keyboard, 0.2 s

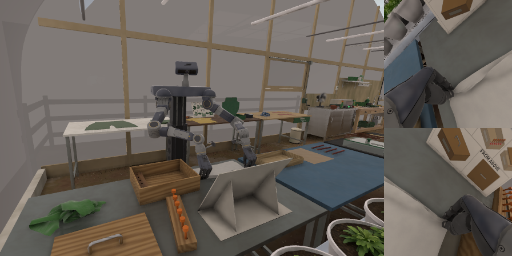R 100 560 1083, -9 98 16, 46 18 -87, 0, tips 15 36 125, 22 50 126, 4 50 125, -13 47 121, -28 49 109. L 398 559 1237, -8 98 16, -46 -18 87, 0, tips 16 -41 125, 22 -52 126, 5 -50 125, -12 -47 122, -27 -49 109. Base. Camera 589, 1 23 97, 100 -3 0

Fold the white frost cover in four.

R> d7 f6 s14 L> d7 f6 s14
